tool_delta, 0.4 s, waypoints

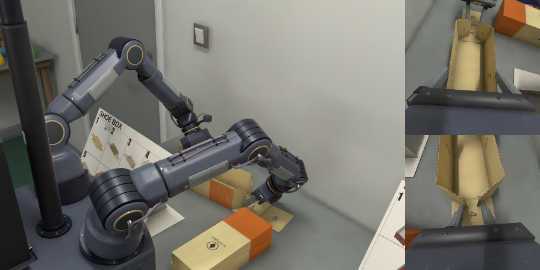R 174 914 1178, -50 77 41, 64 0 77, 40. L 26 855 1304, 43 76 -49, -64 -13 -76, 110. Base. Camera 947, 0 49 87, 100 -1 0

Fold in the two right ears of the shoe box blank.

R536500530500500500530 L498499504502499501500 B500500500
